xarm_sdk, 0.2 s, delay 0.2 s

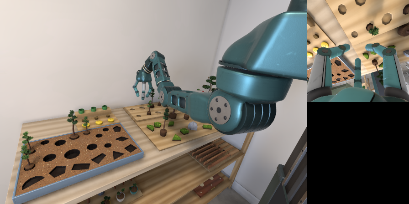R 575 -345 166, -1 0 -100, -99 -13 1, 46, tips 0 -32 152, 27 16 152, -27 15 152. Base. Camera 94 365 477, 46 -81 -37, -84 -53 10
arm.set_servo_cartesian([575.4, -345.0, 166.2, 179.3, 0.3, -82.5])
arm.set_gripper_position(264)
arm.move_thumb(0.0, -31.7, 152.0)
arm.move_index(27.0, 15.6, 152.4)
arm.move_middle(-26.6, 15.3, 152.4)
base.move(0.0, 0.0, 0.0)

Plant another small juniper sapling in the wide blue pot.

arm.set_servo_cartesian([557.9, -407.9, 147.4, 179.8, -0.3, -91.3])
arm.set_gripper_position(265)
arm.move_index(27.4, 15.7, 152.5)
arm.move_middle(-26.9, 15.4, 152.5)
